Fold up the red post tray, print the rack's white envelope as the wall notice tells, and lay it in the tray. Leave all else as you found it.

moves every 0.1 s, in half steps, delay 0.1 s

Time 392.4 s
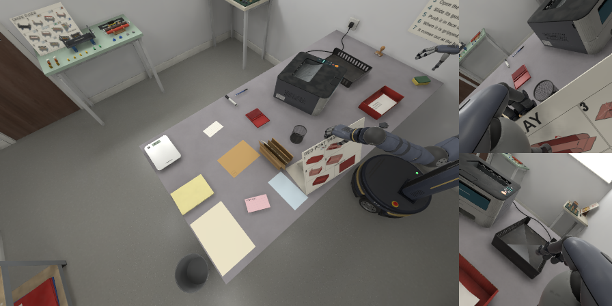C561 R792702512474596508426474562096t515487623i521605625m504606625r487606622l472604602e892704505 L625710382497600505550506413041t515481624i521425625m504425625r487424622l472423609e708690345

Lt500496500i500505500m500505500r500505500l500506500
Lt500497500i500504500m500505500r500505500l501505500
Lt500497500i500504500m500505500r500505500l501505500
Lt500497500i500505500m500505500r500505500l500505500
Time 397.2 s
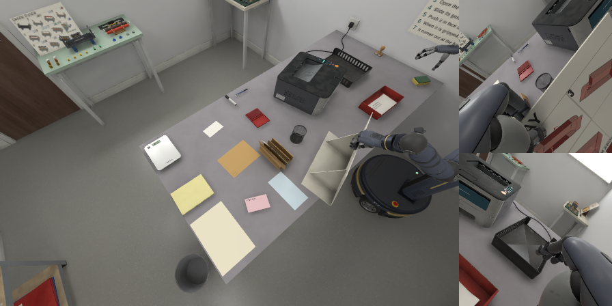C561 R792702512474596508425474562096t515487623i521605625m504606625r487606622l472604602e892704505 L640694363497600505554505416000t519457622i517444625m505450625r489453620l472441609e716692329

L500498500
Lt496471484i499523489m501508495
hold
hold
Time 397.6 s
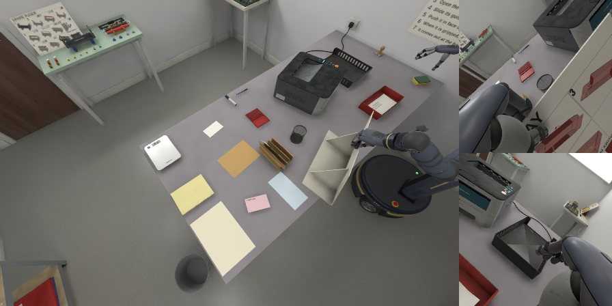C561 R792702512474596508425474562096t515487623i521605625m504606625r487606622l472604602e892704505 L640693363497600505554506416000t520457623i521445626m503452624r488454619l472441609e715691328

L516496515500504500500
L532496534500508500500t495471484m502509495
L546498549500510500500
L555498561500512500500
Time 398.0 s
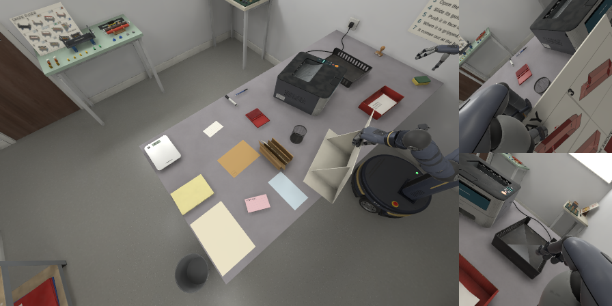C561 R792702512474596509425474562096t515487623i521605625m504606625r487606622l472604602e892704505 L643692366497600505551505414000t520457623i520445626m502452624r489454619l472441609e716692329

L560496564500514500500t494471484m503510494r500499501e513514493
L562498564502516500500e512508489
L562498564502516500500
L560498564502516500500t493471484r500501500
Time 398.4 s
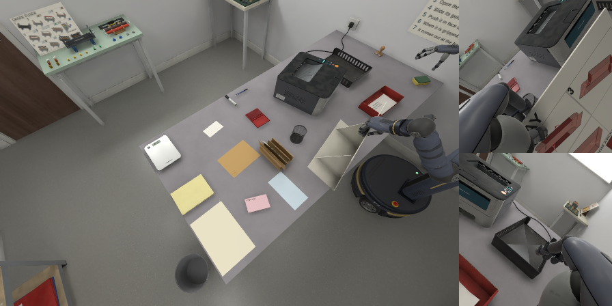C561 R792702512474596508425474562096t515487623i521605625m504606625r487606622l472604602e892704505 L656692380497600505542505409000t519457623i520445626m503452625r488453620l472441609e718696329

L560498566500516498500
L557500561500514498500
L535520535t492471484
L513540511502502500500
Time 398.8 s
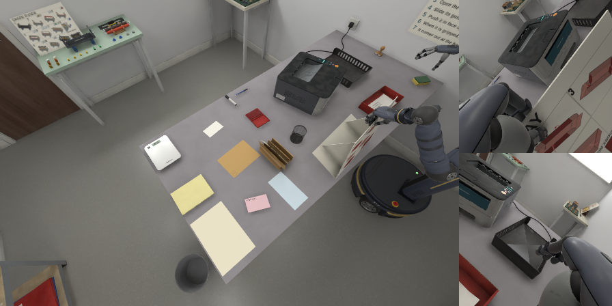C561 R792702513474596508425474562096t515487623i521605625m504606625r487606622l472604602e892704505 L669693394498600505531505405000t519458623i520445626m503451625r488454620l472441609e718699332

L500542500
L496532501t491472484r500501500
L485522516
L473516533
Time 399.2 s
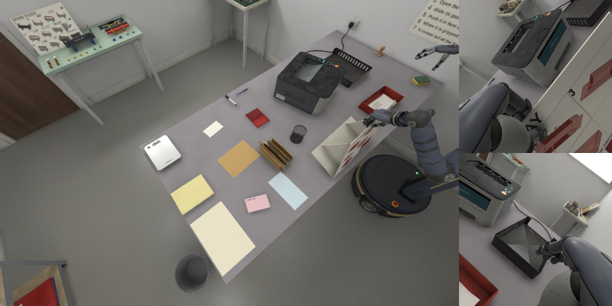C561 R792702512474596509425474561096t515487623i521605625m504606625r487606622l472604602e892704505 L669702397499600505530506405000t519458623i520445626m503451625r488454620l472441609e722705333

L462516541
L458518542t490472484r500502499
L460520540
L463522535
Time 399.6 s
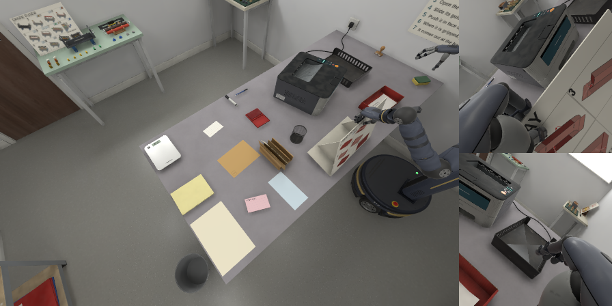C561 R793702513474596508426474562096t515487623i521605625m504606625r487606622l472604602e892704505 L663705404499600505530505405000t519458623i520445625m503451625r488454620l472441609e718702337

L466524532
L472524529
L481518517t490469483i499522490
hold
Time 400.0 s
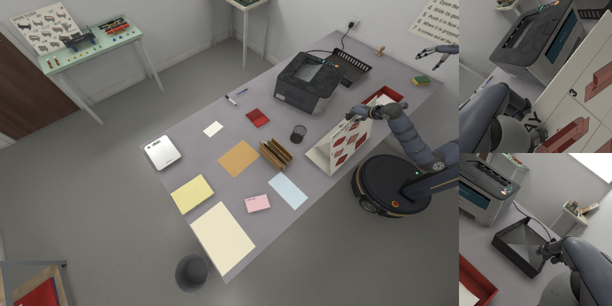C561 R793702513474596508426474562096t515487623i521605625m504606625r487606622l472604602e892704505 L656709412501600502532502405000t519460623i520444625m504452624r488455620l472441609e713700345

Li499522490m501509495
hold
L496512501t494471485i498519492m502508495
L496510501t495487495i500509497m502504498r500501500
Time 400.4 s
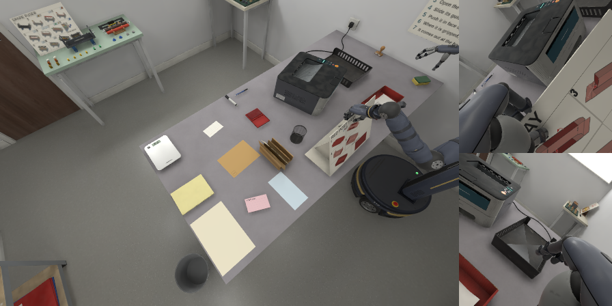C561 R793702512474596508426474562096t515487623i521605625m504606625r487606622l472604602e892704505 L655709412501600502532502405000t520460623i521444625m502453624r488455620l472441609e713700345

L498510500t500501500i500500501m500499500r500499500
Lt499502500i499499500m499498500r500498500l500498500
Lt498503500i500499499m499497499r500496500l500496500
Lt498503500i500499499m499496500r500495500l500495500
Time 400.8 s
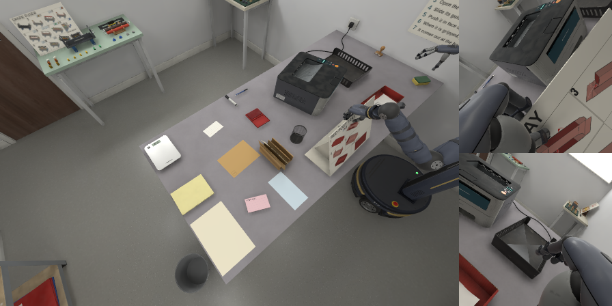C561 R793702512474596508426474562096t515487623i521605625m504606625r487606622l472604602e892704505 L655710412500600504531504405002t522462623i521440626m503451624r488454620l472440609e714701345

Lt496510500i500492499m499485500r500487501l500491500
Lt494521501i500483499m500479501r499477502l500486501
Lt495521501i499477499m501478501r500476501l500486501
Lt497511501i499481499m501486501
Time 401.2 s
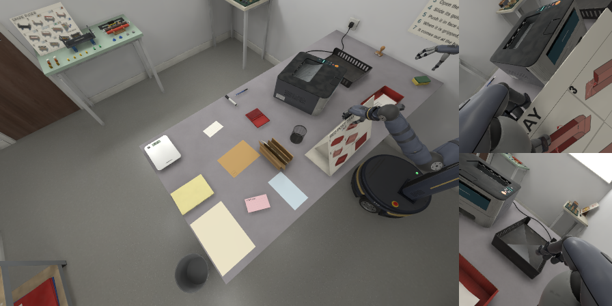C561 R792702512474596508425474562096t515487623i521605625m504606625r487606622l472604602e892704505 L655710412499600505531505405033t517478624i521427625m503433625r487434621l472426609e714702344

Li500497500m501493500r500492500l500496500
Li500505501
Li500507501
L500500500500494500500r500499500
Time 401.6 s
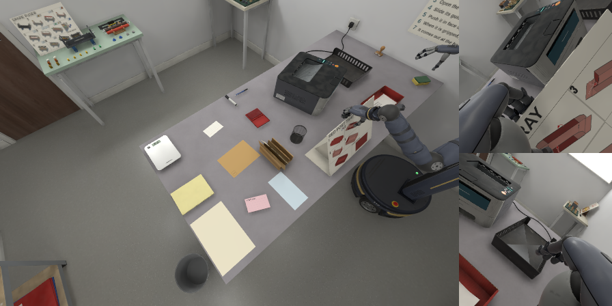C561 R792702512474596508426474562096t515487623i521605625m504606625r487606622l472604602e892704505 L655710412498600505530506405048t515485625i521420625m504422625r488423621l472420610e714702344

L500500500500484500500
L500500500500476500500
L500500500500472500500
L502494500500474500500
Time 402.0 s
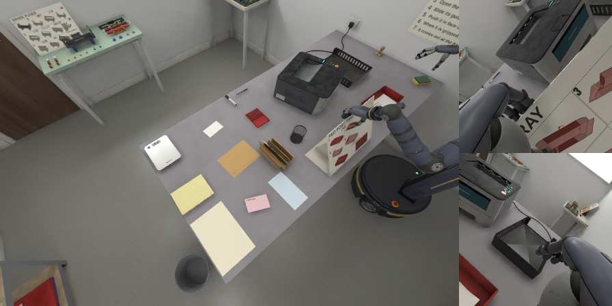C561 R793702512474596508425474562096t515487623i521605625m504606625r487606622l472604602e892704505 L655710412498600505543506410047t515484625i521422625m504422625r488422621l472420610e716703343

L502486500500478500500
L502474500505488505500
L502462498512496509500
L505456493521500512500e515516494
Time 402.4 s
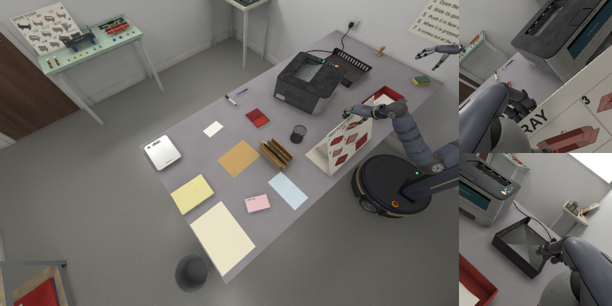C561 R792702512474596508425474562096t515487623i521605625m504606625r487606622l472604602e892704505 L655707412496600507554508416047t515484625i521422625m504422625r488422621l472420610e716704342

L508452490526500515500
L520460479526500517500
L533470466526500517500
L528482469517500512500
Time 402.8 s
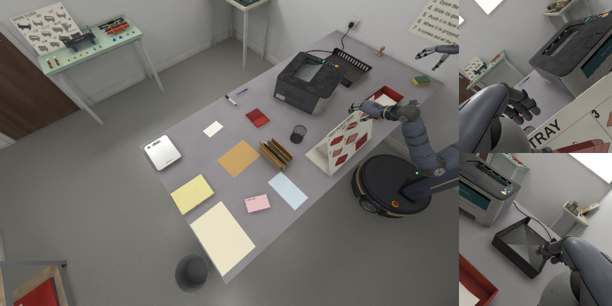C561 R792702512474596508425474562096t515487623i521605625m504606625r487606622l472604602e892704505 L658696409483595527552532421047t515484625i521422625m504422625r488422621l472420610e725711338

L511492485
hold
L498502502
L500502500500500500500
